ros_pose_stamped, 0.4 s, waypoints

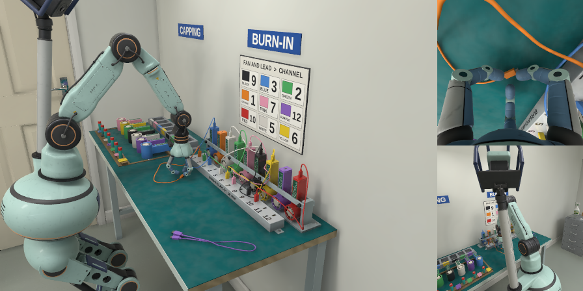R 396 -57 15, -3 -2 -100, 95 -31 -2, 23, tips 0 -20 133, 17 10 133, -17 10 133. Base. Camera -121 -1330 683, 45 82 -37, 88 -48 -1
pose: {position: {x: 0.3957, y: -0.0572, z: 0.0146}, orientation: {x: 0.810, y: 0.586, z: -0.020, w: 0.001}}
gripper: {position: 0.0233}
thumb: {thumb_x: 0.0000, thumb_y: -0.0195, thumb_z: 0.1325}
index: {index_x: 0.0172, index_y: 0.0097, index_z: 0.1326}
middle: {middle_x: -0.0169, middle_y: 0.0100, middle_z: 0.1326}
base: {forward: 0.0000, left: 0.0000, turn_left: 0.000}

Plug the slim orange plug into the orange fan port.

pose: {position: {x: 0.3954, y: -0.0567, z: 0.0021}, orientation: {x: 0.810, y: 0.586, z: -0.018, w: 0.002}}
gripper: {position: 0.0239}
thumb: {thumb_x: 0.0000, thumb_y: -0.0194, thumb_z: 0.1325}
index: {index_x: 0.0173, index_y: 0.0097, index_z: 0.1325}
middle: {middle_x: -0.0177, middle_y: 0.0107, middle_z: 0.1330}
base: {forward: 0.0000, left: -0.0003, turn_left: 0.000}
